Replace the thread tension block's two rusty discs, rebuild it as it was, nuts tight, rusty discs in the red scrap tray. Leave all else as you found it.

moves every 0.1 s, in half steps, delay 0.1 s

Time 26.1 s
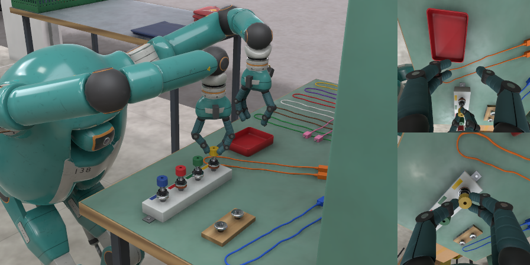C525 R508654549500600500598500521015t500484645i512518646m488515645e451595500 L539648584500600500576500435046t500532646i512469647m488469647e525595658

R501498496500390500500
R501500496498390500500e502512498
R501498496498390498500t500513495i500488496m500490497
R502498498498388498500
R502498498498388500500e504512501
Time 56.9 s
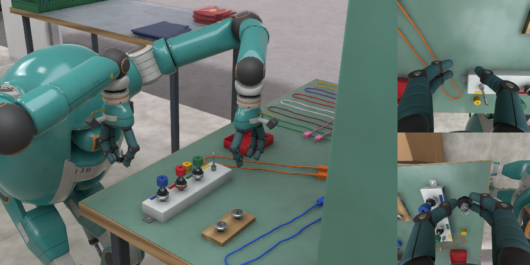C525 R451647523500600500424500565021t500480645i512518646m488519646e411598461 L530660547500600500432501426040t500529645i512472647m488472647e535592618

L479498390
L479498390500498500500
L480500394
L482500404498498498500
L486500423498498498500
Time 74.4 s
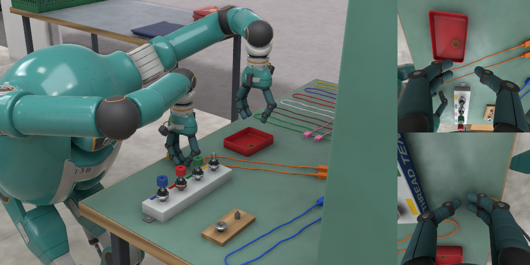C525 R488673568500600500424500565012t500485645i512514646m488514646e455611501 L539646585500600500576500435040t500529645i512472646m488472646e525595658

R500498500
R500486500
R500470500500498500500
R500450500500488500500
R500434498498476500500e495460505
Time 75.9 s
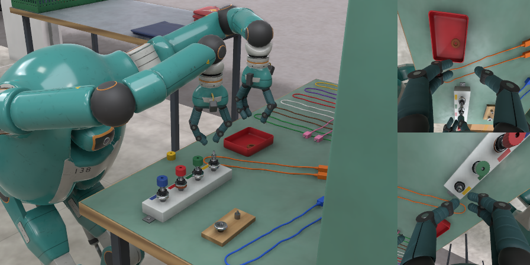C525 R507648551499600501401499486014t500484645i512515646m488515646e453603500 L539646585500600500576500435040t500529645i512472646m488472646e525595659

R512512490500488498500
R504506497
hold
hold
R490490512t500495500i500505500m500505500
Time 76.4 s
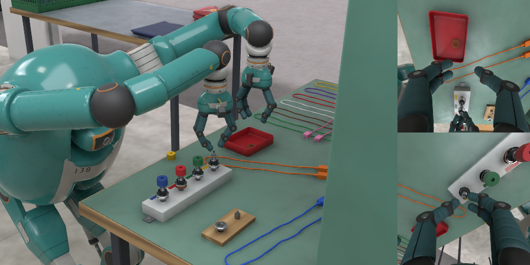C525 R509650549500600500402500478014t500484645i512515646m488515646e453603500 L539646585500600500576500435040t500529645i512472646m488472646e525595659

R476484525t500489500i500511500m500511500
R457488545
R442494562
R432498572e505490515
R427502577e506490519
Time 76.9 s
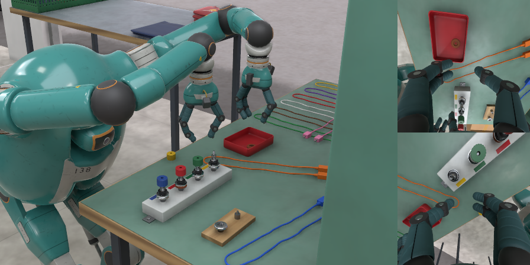C525 R498648560501600500402501478035t500473645i512525646m488525646e453602501 L539646585500600500576500435040t500529645i512472646m488472646e525595659

R427510577e509492527
R432520572
R448548557500500502500
R466574537
R485576517
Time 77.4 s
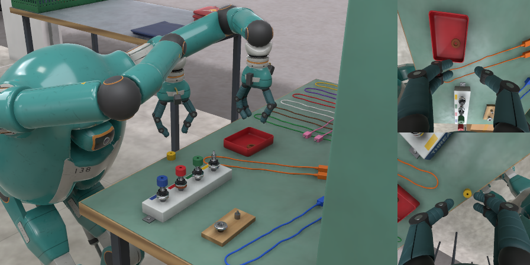C525 R481655578500600500402500478036t500473645i512526646m488526646e455602507 L539646585500600500576500435040t500529645i512472646m488472646e525595659

R497560505
R500534500
hold
hold
hold
R498514502t500502500i500499500m500499500
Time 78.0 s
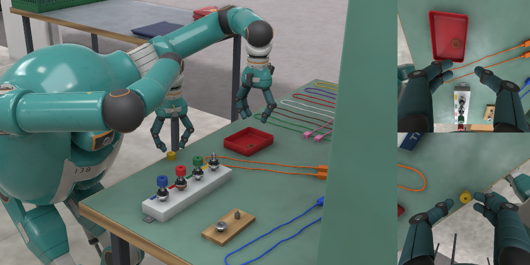C525 R480666579500600500402500478036t500473645i512526646m488526646e457610508 L539646585500600500576500435040t500529645i512472646m488472646e525595659

R495528505t500505499i500496500m500496500e503510506
R495534505t500502500i500499500m500499500e503510506
R498532502t500499500
R500520500i500502500m500502500
hold
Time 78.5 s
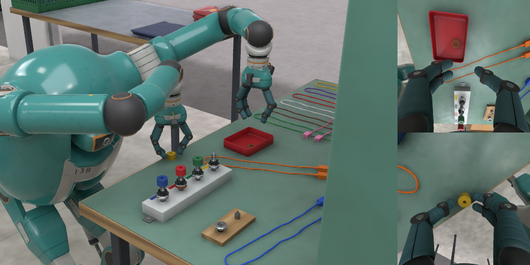C525 R479672580500600500402500478031t500476645i512524646m488524646e457612508 L539646585500600500576500435040t500529645i512472646m488472646e525595658

hold
Rt500503500i500496500m500496500
Rt500507500i500493500m500493500
Rt500504499i500497499m500497499
Rt500502500i500498500m500498500
Rt500504500i500496500m500496500
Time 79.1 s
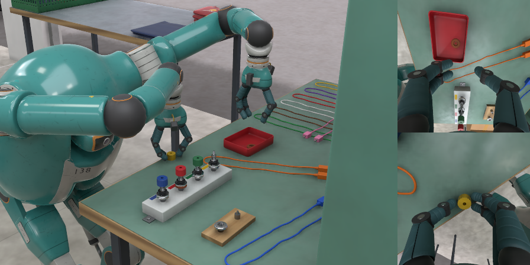C525 R479673580500600500402500478027t500477645i512522646m488521646e457613508 L539646585500600500576500435040t500529645i512472646m488472646e525595658

Rt500503501i500497501m500497501
Rt500503501i500496501m500496501
Rt500501500i500499500m500499500
Rt500508497i500494498m500493498
Rt500511496i500492497m500491497
Rt500507497i500495498m500495498
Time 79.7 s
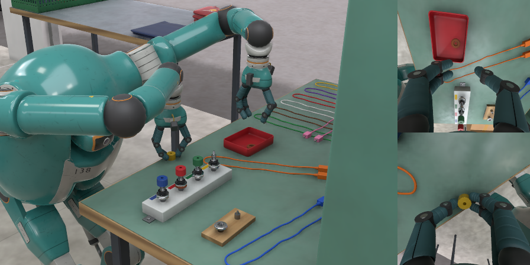C525 R479673580500600500402500478019t500482645i512517646m488518647e457613508 L539646585500600500576500435040t500529645i512472646m488472646e525595658

Rt500507498i500495498m500494498
Rt500508497i500494498m500493498
Rt500509497i500493498
Rt500510496i500492497m500491497
hold
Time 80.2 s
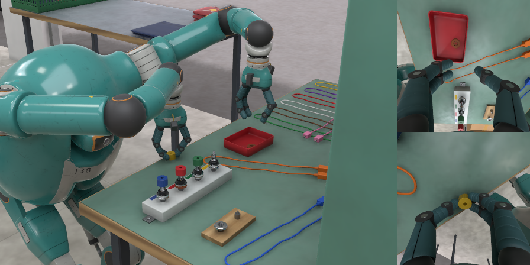C525 R479673580500600500402500478016t500483645i512516646m488517646e457613508 L539646585500600500576500435040t500529645i512472646m488472646e525595658

R500498500t500511496i500491497
R500486500m500491497
R500470500m500490497
R500446500t500511496i500491497
R502424498
R510408488m500490496
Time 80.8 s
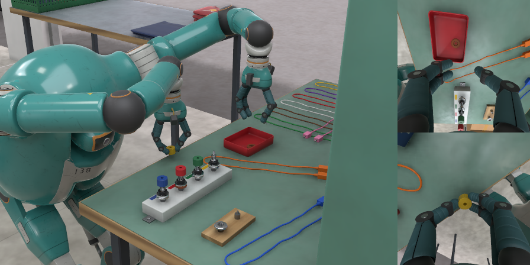C525 R479667580500600500402500478015t500484645i512516646m488516646e457609508 L539646585500600500576500435040t500529645i512472646m488472646e525595658

R524406475
R546434451e486466482
R564468431e487486472
R576490419e488504468
R578498418t500513495i500490497e491508475
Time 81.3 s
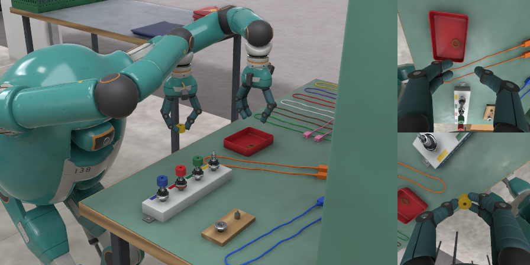C525 R489648570500600500402500478015t500483645i512516646m488516646e454600505 L539646585500600500576500435040t500529645i512472646m488472646e525595659

R573500423e495506485
R564502431e499506492
R549510448
R531518468
R515512485t500512496i500491497
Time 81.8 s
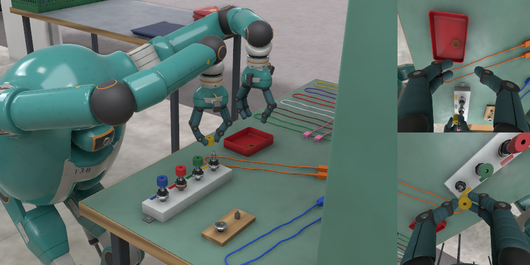C525 R506648552499600500402500478015t500484645i512516646m488516646e453603501 L539646585500600500576500435040t500529645i512472646m488472646e525595658

hold
hold
Rt500511496i500492497m500492497
Rt500510496
R500500500t500509497i500493498m500493498
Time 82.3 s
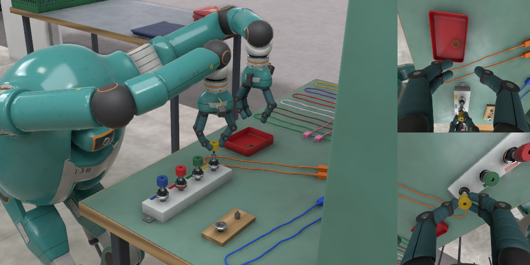C525 R509650549500600500402500478015t500484645i512516646m488516646e453604500 L539646585500600500576500435040t500529645i512472646m488472646e525595658

R500502500t500508497i500494498
R500504500
R500506500m500493498
R500508500t500507497m500494498
R500510502i500494498
R500512500
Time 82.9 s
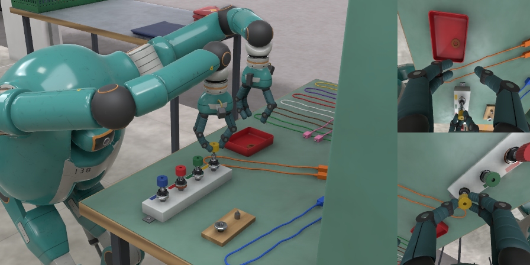C525 R509651549500600500402500478016t500483645i512516646m488516646e453604500 L539646585500600500576500435040t500529645i512472646m488472646e525595658

R500514500
R500512498t500509497i500493498m500493498
R500508500i500493497m500492497
R502504498t500510496
hold
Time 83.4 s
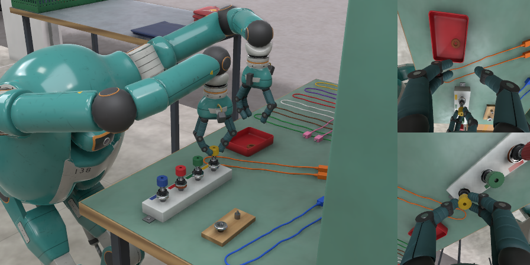C525 R509654549500600500402500478015t500483645i512515646m488516646e453606500 L539646585500600500576500435040t500529645i512472646m488472646e525595659

hold
R502502498500548500500t500511495i500492497m500491497
R499502496500594500500t500512495i500491497m500490497e498490498
R499502496500612500500t500513495
R499502496500614500500i500490497m500489496
R499502496500614500500t500514495e498492498
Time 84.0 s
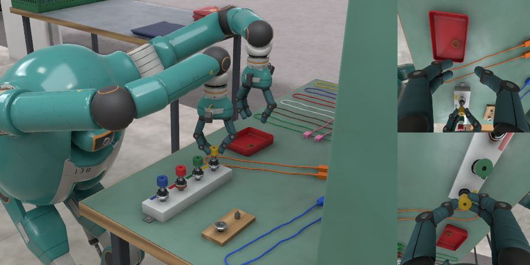C525 R509654549500600500405500532015t500484645i512515646m488516646e453605500 L539646585500600500576500435040t500529645i512472646m488472646e525595658

R497502496500612500500t500513495
R497502496502614500500e495486495
R497502496502614500500
R498502498500614502500t500511496i500491497m500490497
R498502498500612502500e498488502
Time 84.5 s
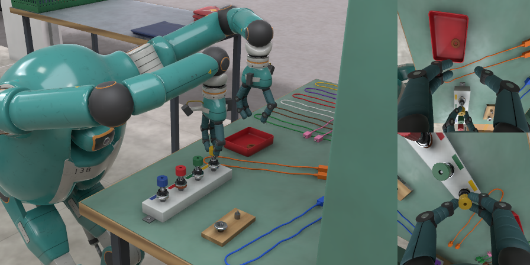C525 R508654549501600500480500598015t500484645i512515646m488516646e452602499 L539646585500600500576500435040t500529645i512472646m488472646e525595659

R498502498500612500500t500510496m500491497
R498502500500614500500i500492497
R498502500500614500500e496484503
R498502500502614500500t500509496
R498502500502614500500
